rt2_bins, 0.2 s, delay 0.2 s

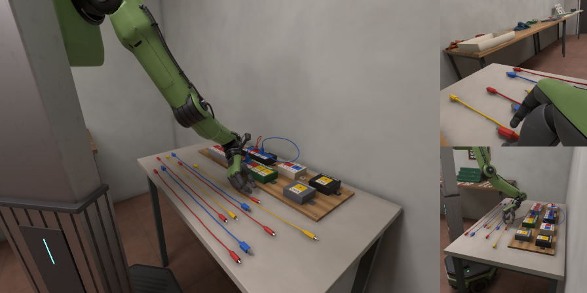R 168 -523 840, -25 -64 -73, -93 36 1, 13, tips 15 27 124, 15 66 125, 7 44 74, -10 40 66. Base. Camera -501 -531 1258, 92 17 -36, 17 -99 -2

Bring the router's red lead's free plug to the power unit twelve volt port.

0 119 124 123 126 129 129 219 128 128 128 128 128 128 128 128 128 128 128 128 128 128 128
